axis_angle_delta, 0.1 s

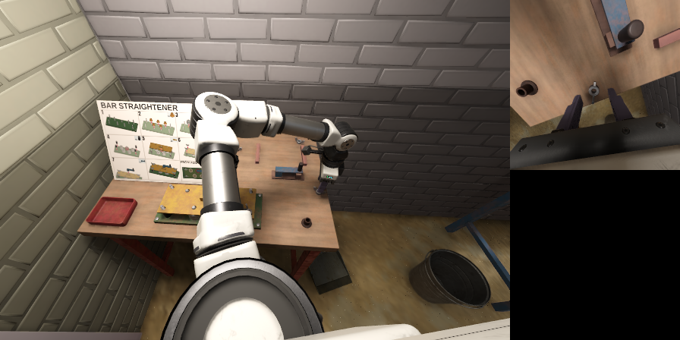R 635 -309 55, 0 0 -100, 93 -37 0, 47. Base. Camera 247 -10 628, 64 -9 -76, -13 -99 0

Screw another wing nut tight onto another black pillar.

position: -0.1 0.0 -0.2; rotation: -0.67 0.02 -0.74 0.4
base: 0.0 0.0 0.0
